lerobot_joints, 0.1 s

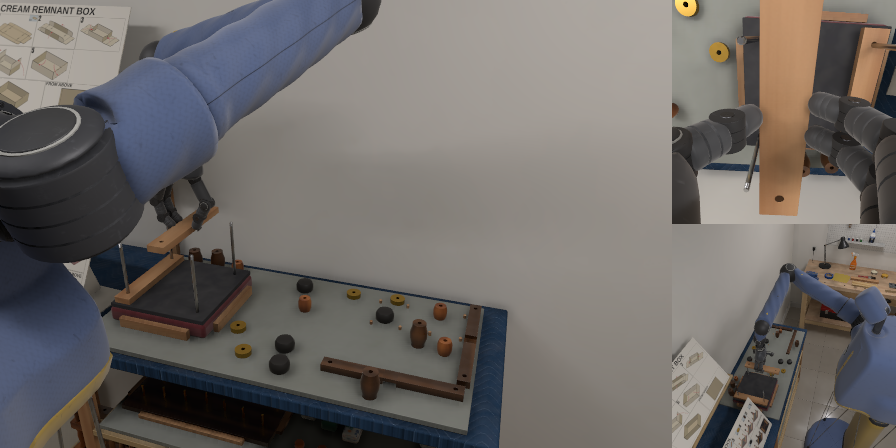R joints 109 18 -111 112 -70 11 93, 662 18 272, 0 -1 -100, 1 100 -1, 36, tips 0 -29 176, 15 29 177, -15 29 177. Torso joints 844. Base. Camera -352 -666 801, 87 27 -41, 30 -95 1
{"j1.pos": 109.4, "j2.pos": 18.5, "j3.pos": -110.9, "j4.pos": 112.2, "j5.pos": -70.2, "j6.pos": 11.5, "j7.pos": 92.7, "grip.pos": 24, "thumb_x.pos": 0.0, "thumb_y.pos": -29.3, "thumb_z.pos": 175.7, "index_x.pos": 15.2, "index_y.pos": 29.0, "index_z.pos": 177.2, "middle_x.pos": -15.2, "middle_y.pos": 29.2, "middle_z.pos": 177.2, "t1.pos": 844.3, "forward.pos": 0.0, "left.pos": 0.0, "turn_left.pos": 0.0}

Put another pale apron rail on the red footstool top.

{"j1.pos": 109.4, "j2.pos": 18.8, "j3.pos": -111.1, "j4.pos": 112.1, "j5.pos": -70.1, "j6.pos": 11.3, "j7.pos": 92.1, "grip.pos": 14, "thumb_x.pos": 0.0, "thumb_y.pos": -9.2, "thumb_z.pos": 168.8, "index_x.pos": 15.2, "index_y.pos": 12.3, "index_z.pos": 172.3, "middle_x.pos": -15.2, "middle_y.pos": 13.3, "middle_z.pos": 172.4, "t1.pos": 844.3, "forward.pos": 0.0, "left.pos": 0.0, "turn_left.pos": 0.0}
